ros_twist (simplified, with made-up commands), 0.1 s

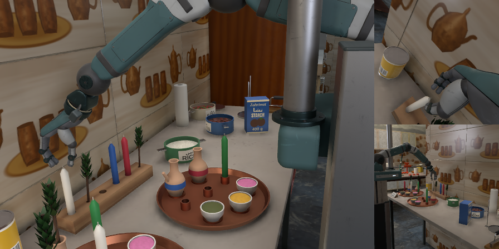R -40 734 193, 0 0 -100, -12 99 0, 32, tips 15 23 124, 24 70 125, 6 70 125. Base. Camera -639 168 529, 89 33 -32, 33 -94 -5

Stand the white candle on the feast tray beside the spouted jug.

twist: {linear: {x: -0.001, y: 0.003, z: -0.091}, angular: {x: 0.00, y: 0.00, z: 0.00}}
gripper: {position: 0.032}
thumb: {thumb_x: 0.000, thumb_y: 0.000, thumb_z: 0.000}
index: {index_x: 0.000, index_y: 0.000, index_z: 0.000}
middle: {middle_x: 0.000, middle_y: 0.000, middle_z: 0.000}
cmd_vel: {linear: {x: 0.000, y: 0.000}, angular: {z: 0.00}}
